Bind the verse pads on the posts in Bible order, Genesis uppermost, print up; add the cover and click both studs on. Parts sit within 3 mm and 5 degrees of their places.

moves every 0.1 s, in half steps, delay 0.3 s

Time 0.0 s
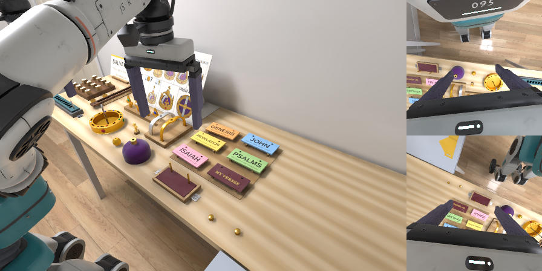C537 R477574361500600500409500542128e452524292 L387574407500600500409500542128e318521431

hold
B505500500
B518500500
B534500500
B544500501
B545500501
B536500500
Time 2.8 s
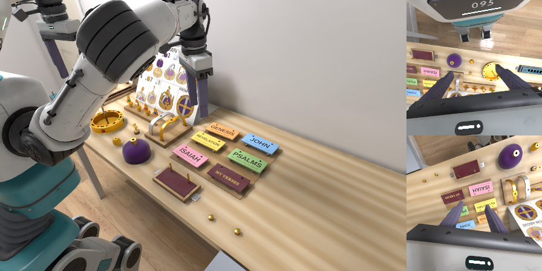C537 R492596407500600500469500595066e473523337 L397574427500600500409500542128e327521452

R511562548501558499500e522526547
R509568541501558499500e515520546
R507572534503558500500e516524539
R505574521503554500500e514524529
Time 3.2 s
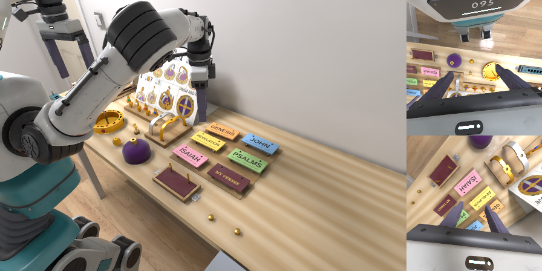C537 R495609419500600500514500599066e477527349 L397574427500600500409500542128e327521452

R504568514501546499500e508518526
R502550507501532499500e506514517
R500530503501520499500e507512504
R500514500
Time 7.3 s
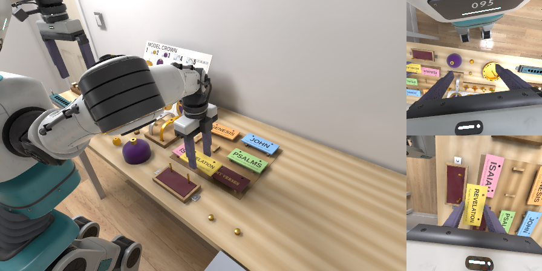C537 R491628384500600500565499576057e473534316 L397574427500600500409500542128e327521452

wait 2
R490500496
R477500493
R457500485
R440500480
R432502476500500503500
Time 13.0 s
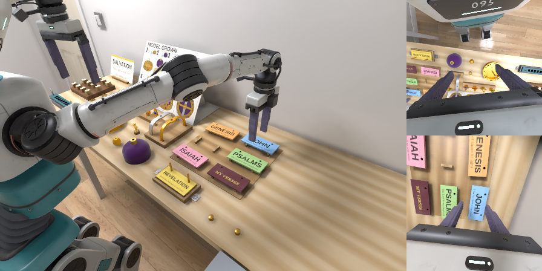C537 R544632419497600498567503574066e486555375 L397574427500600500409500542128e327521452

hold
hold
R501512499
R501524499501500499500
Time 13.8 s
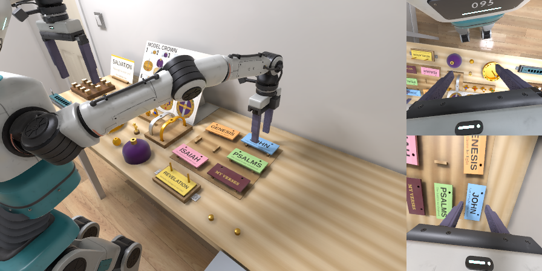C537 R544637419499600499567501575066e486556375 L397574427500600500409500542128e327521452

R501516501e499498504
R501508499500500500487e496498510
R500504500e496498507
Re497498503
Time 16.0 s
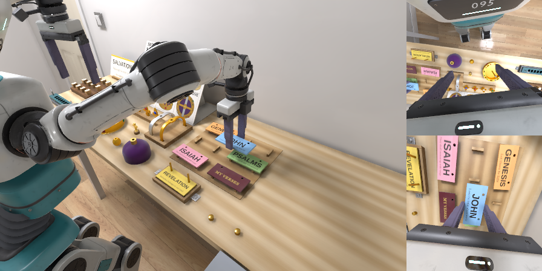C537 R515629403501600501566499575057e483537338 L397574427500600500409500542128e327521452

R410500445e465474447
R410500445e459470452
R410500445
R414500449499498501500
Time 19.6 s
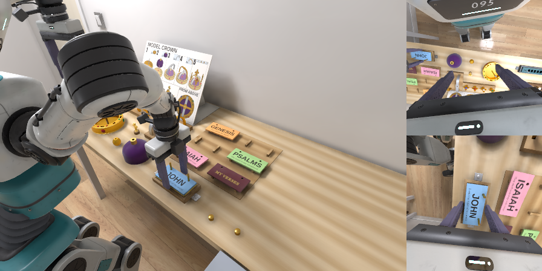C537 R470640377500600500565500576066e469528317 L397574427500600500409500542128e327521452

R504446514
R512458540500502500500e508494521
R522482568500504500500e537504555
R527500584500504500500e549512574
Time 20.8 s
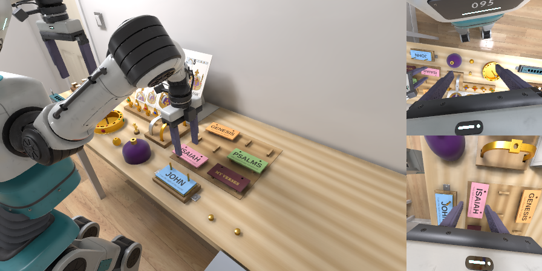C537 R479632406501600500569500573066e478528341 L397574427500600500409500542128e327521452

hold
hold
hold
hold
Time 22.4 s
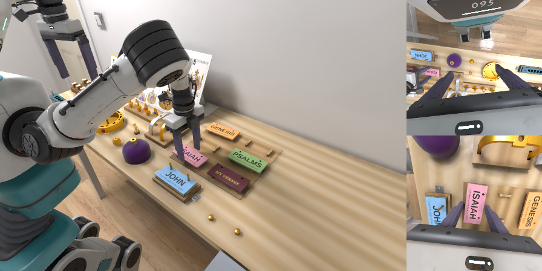C537 R480641407500600500569500573066e480531345 L397574427500600500409500542128e327521452

hold
hold
hold
hold
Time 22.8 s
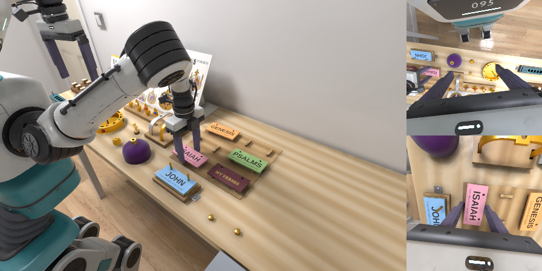C537 R480642407500600500569500573057e480532345 L397574427500600500409500542128e327521452

R500490500
R499478499
R497458494
R495442485
R488446460
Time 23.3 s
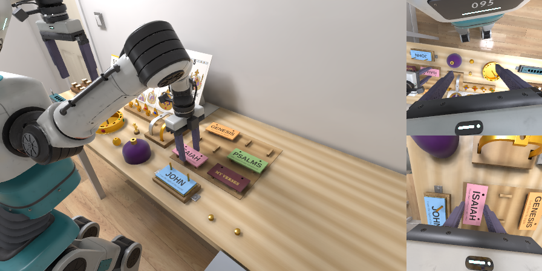C537 R480638406500600500569500573057e480531344 L397574427500600500409500542128e327521452

R480462433500498500500e474490422
R473482419500496500500e469494415
R470498414497494500500e464496421
R473504419e458492433
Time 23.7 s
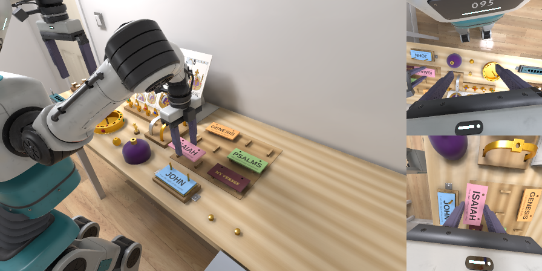C537 R477629398500600501568499573057e475528330 L397574427500600500409500542128e327521452

R480502430497496500500
R485502451
R491502471
R496502486
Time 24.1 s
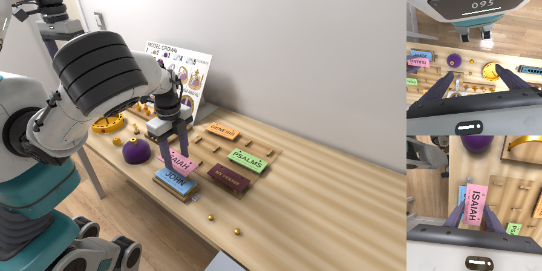C537 R471628380500600501565499576057e466527314 L397574427500600500409500542128e327521452

R498500496
hold
hold
R501504499
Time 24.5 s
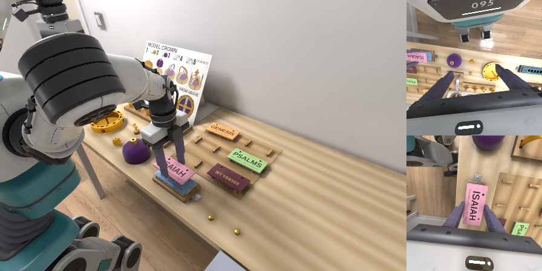C537 R470629377500600500565500576057e463527311 L397574427500600500409500542128e327521452

R501510499501500501500
R500512500
R501512501
R500512500
R500510500
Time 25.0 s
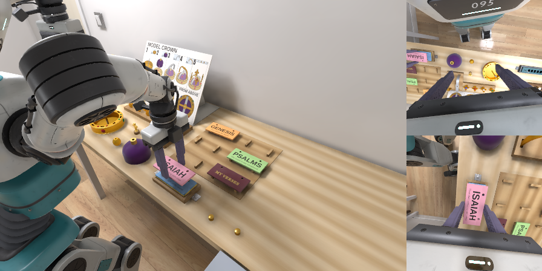C537 R470630377500600500565500576057e464527311 L397574427500600500409500542128e327521452

hold
hold
hold
R500512500
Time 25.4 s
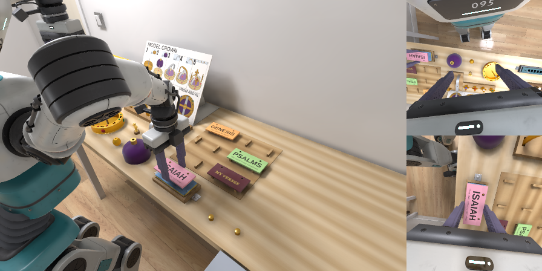C537 R470632377500600500565500576057e465528312 L397574427500600500409500542128e327521452

R500524500
R500528500
R500526500501500499510
R500516500501500499509
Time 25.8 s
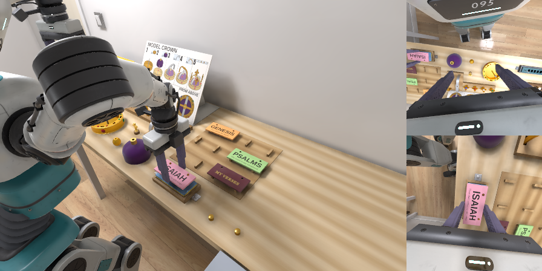C537 R470635377500600500565500576057e467528313 L397574427500600500409500542128e327521452

R500504500500500500500
hold
hold
hold
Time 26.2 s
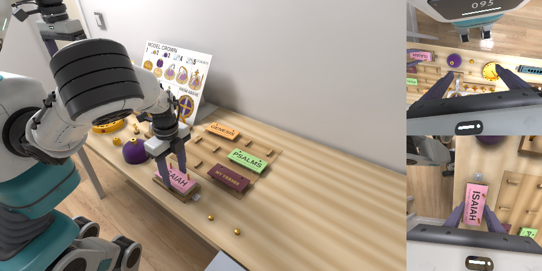C537 R470639377500600501565500576058e468529314 L397574427500600500409500542128e327521452

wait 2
R500488500
R504472501
R516456506
R535448512
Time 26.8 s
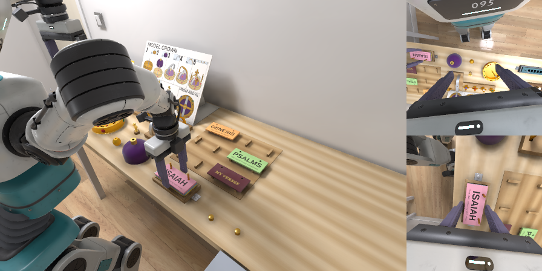C537 R470638377500600501565500576066e468529314 L397574427500600500409500542128e327521452

R563468522
R588494531
R597508534499498501500
R598508532
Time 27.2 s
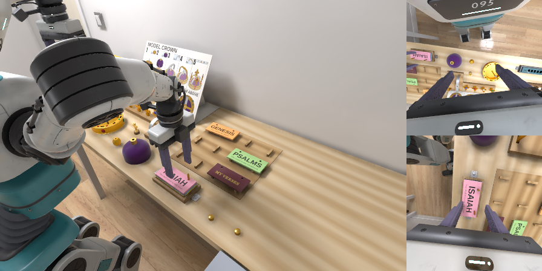C537 R481629381500600501565500576066e467529312 L397574427500600500409500542128e327521452

R598506532
R597506534
R598508535e538532548
R597508534e532526556
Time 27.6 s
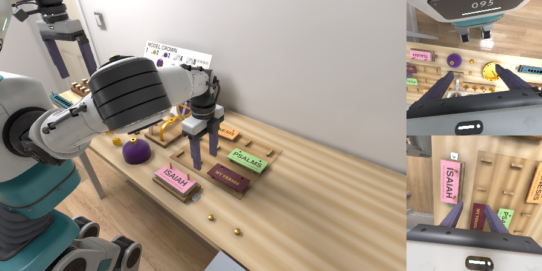C537 R500630387498600500564501577066e478538320 L397574427500600500409500542128e327521452

R589506532e527520560
R579506529e519510560
R559502521e512504549
R536500514e507504531
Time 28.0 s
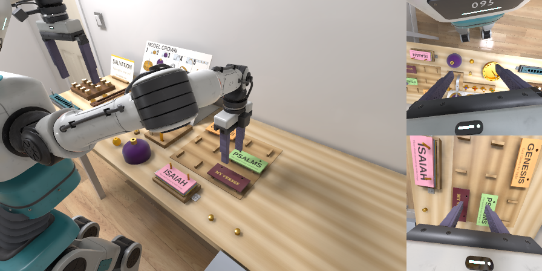C537 R521631394498600500565501576066e485544332 L397574427500600500409500542128e327521452

R517500508e504502514
Re502502504
R500500503500500500500
hold
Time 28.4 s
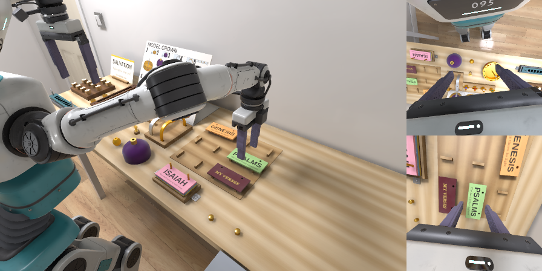C537 R530632397499600500564501576066e487545339 L397574427500600500409500542128e327521452

hold
hold
R500510500
R499520501500500497500
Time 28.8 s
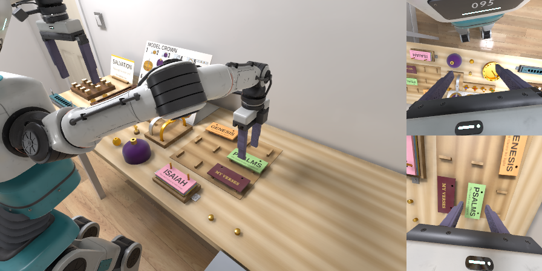C537 R530632398499600500564501576066e487545340 L397574427500600500409500542128e327521452

R497530500
R497534500
R500530500
R500524500
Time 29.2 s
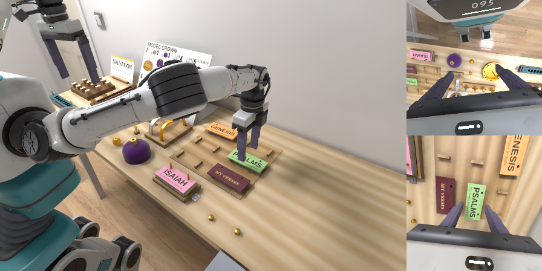C537 R530636398500600500564500576066e487546340 L397574427500600500409500542128e327521452

R500514500
R500508500501500499487
R501504501
R500504500
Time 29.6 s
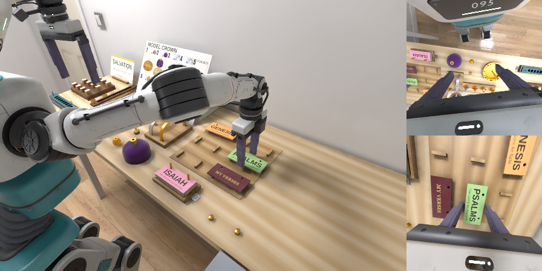C537 R529641398500600500565500576066e488548341 L397574427500600500409500542128e327521452

hold
hold
hold
hold
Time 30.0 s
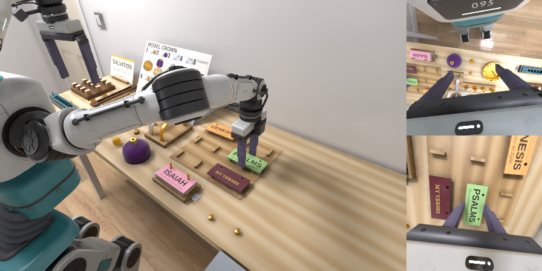C537 R530642398501600500564499576057e488548340 L397574427500600500409500542128e327521452

R500488500
R497472500
R487446496
R473432491
R445448480
R416474470e477482439
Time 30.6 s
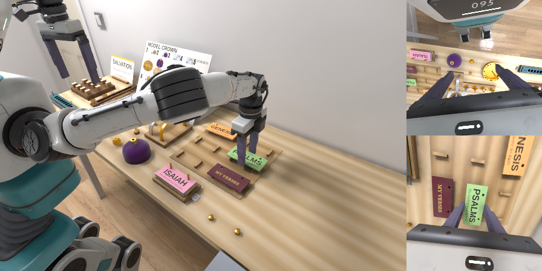C537 R528635397501600501565499576057e487546338 L397574427500600500409500542128e327521452

R403492466e473480438
R401498464e469476445
R399502462
R399502465499502501500
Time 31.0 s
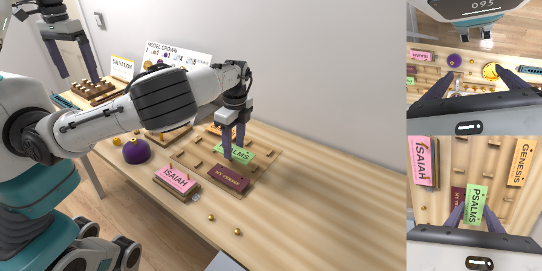C537 R512628392501600501564498577057e482542325 L397574427500600500409500542128e327521452

R399502465
R401502464
R406502466
R418502471
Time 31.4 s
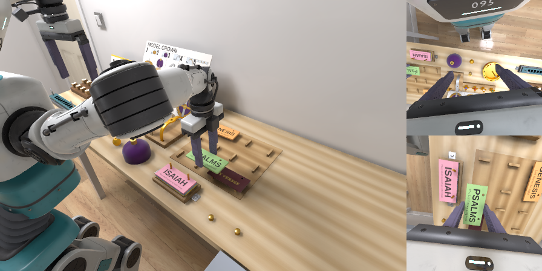C537 R487628383502600501565498576057e473535315 L397574427500600500409500542128e327521452

R440502480
R463500488
R484500494
hold
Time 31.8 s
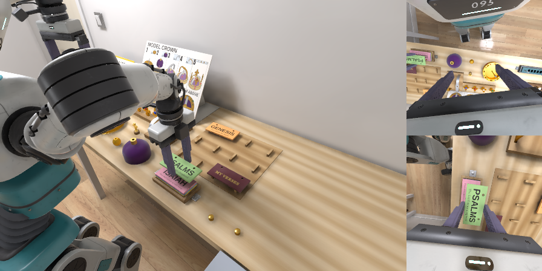C537 R471629378501600500565499576057e466530310 L397574427500600500409500542128e327521452

R500500500
hold
R500502500
R500506500
R499508501
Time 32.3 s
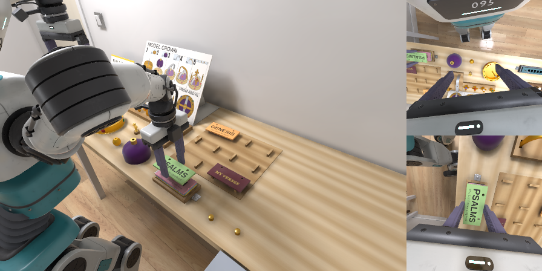C537 R470629377501600500565499576057e465529309 L397574427500600500409500542128e327521452

R499510501499500501500
R500512500
R501512499
R501510499
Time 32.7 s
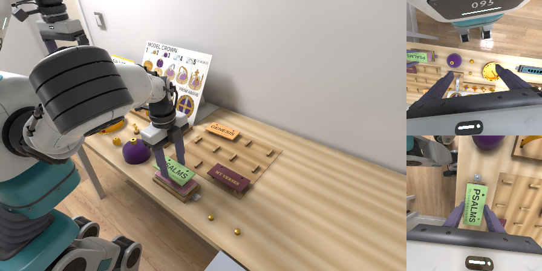C537 R470631377500600500565500576057e466530310 L397574427500600500409500542128e327521452

hold
hold
hold
R500508500
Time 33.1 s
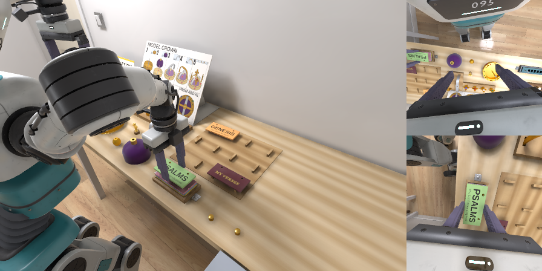C537 R470632377500600500565500576057e467530311 L397574427500600500409500542128e327521452

R500518500
R500522500
R500518500500500500510
R500510500500500500509
hold
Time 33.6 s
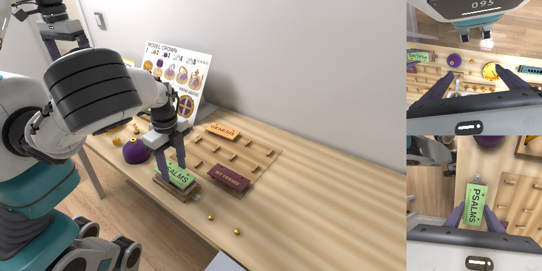C537 R470635377500600500565500576057e469531312 L397574427500600500409500542128e327521452

R500500500
hold
hold
hold
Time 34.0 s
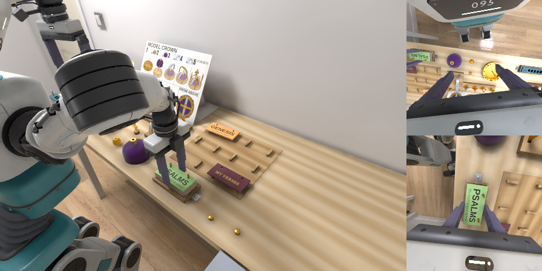C537 R470637377500600500565500576066e469532313 L397574427500600500409500542128e327521452

hold
R500488500
R503474503
R514462521
R526460543500498500500
R540478566e541516548
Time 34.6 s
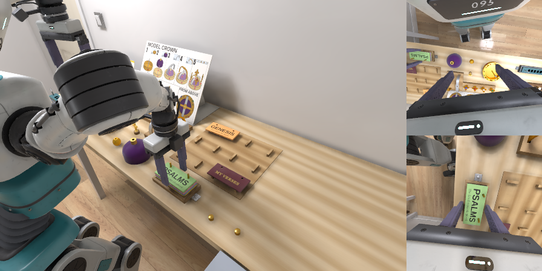C537 R470634378500600500565500576066e468531312 L397574427500600500409500542128e327521452

R551496581500498500500e553522570
R554506587500498500500e551524578
R555506588500498500500e538514583
R555506588500496500500e524502589
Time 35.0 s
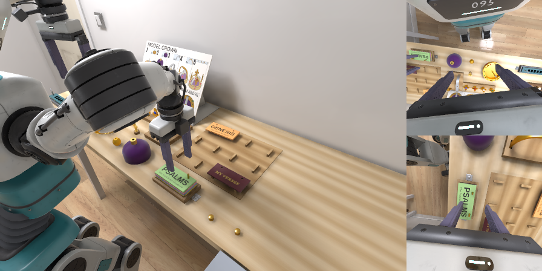C537 R477629388500600499564500577066e476534321 L397574427500600500409500542128e327521452

R557504589e514496591
R557504589503498500500e509498592
R557506589503498500500
R557506589501496499500
